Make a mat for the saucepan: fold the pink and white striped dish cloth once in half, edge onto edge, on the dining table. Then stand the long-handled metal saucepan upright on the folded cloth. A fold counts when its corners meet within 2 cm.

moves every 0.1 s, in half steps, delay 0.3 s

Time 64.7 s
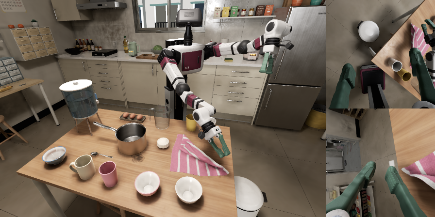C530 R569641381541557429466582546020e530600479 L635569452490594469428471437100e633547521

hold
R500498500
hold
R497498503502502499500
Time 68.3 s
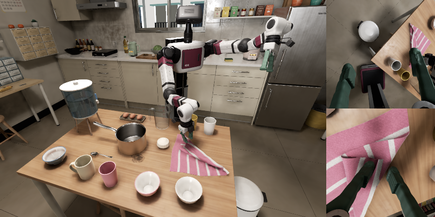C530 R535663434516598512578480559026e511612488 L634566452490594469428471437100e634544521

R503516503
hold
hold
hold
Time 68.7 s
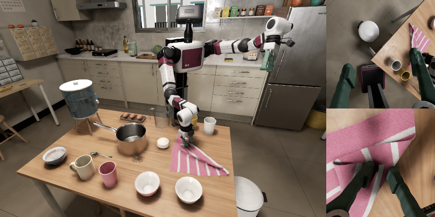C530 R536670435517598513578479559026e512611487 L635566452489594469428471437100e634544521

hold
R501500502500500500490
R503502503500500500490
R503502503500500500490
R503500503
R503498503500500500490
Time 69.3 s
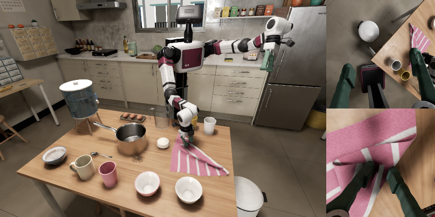C530 R536670435517598513578479559026e512612488 L635566452489594469428471437100e634544521

R503496500500500500492
R510484499500500500494
R516470500500500500494
R516466500
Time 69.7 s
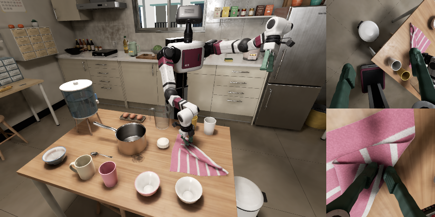C530 R537670435517598513578479559012e512612488 L634566452489594469428471437100e634544521

R516470500
R510482499
hold
R500498500
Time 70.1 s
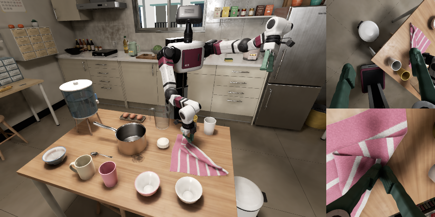C530 R539665435517598513578479559000e513612488 L634566452489594469428471437100e634544521

hold
R496502498
R479508491
R463516481
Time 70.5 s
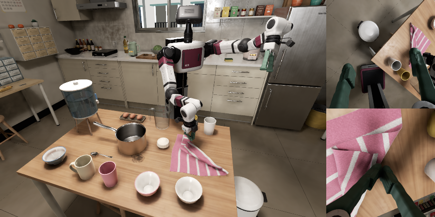C530 R541662435517598513578479559000e514611487 L634566452489594469428471437100e634544521

R459524480
R467528483
R484530490
R502530499
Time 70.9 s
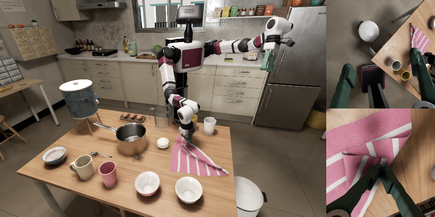C530 R535665432517598513578479559000e512610486 L635566452489594469428471437100e634544521

R514518507
R523506512
R527502514
R527500514
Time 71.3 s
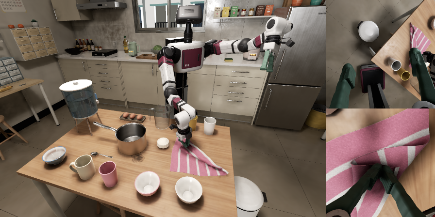C530 R532671431517598513578479559000e512608484 L634566452490594469428471437100e634544521

R527500514
R526500512
R514498507
R504498502
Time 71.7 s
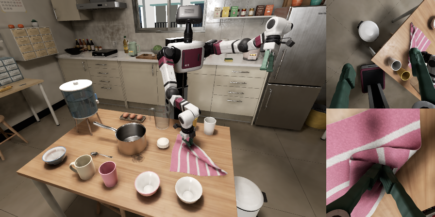C530 R538672433517598513578479559000e515610486 L634566452490594469428471437100e634544521

hold
hold
R515500506
R529500510
R534500513
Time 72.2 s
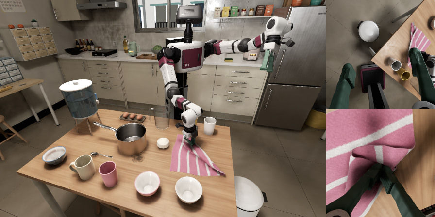C530 R541671435517598513578479559000e517611487 L635566452489594469428471437100e634544521

R533500511
R535500510
R535500507
R534502506
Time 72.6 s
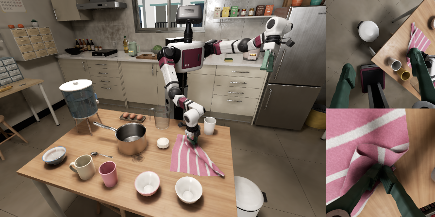C530 R545671436517598513578479559000e520611489 L634566452490594469428471437100e634544521

R531502505
R517500504
R506498500
hold
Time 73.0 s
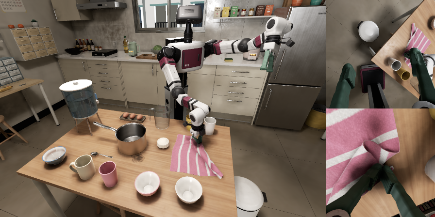C530 R553672438517598513578479559000e525610489 L634566452490594469428471437100e634544521

R500500500
hold
R503500500498502501500
R511502501495512507500
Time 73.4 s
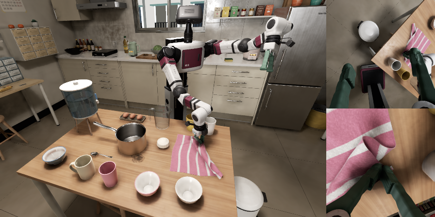C530 R556672439517598513578479559000e527609489 L635566452489594469428471437100e634544521

R520502502492522512500
R526502499490524513500
R527502498492522512500
R527502498495522510500
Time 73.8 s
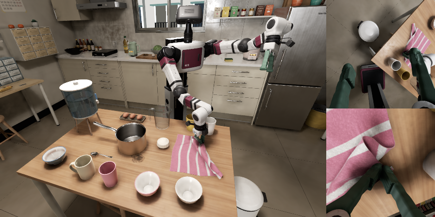C530 R557672439515598511580481557000e528610490 L634566452490594469428471437100e634544521

R523498496495518510510
R514482498498514507508
R506468500498510504520
R504466502498512504500
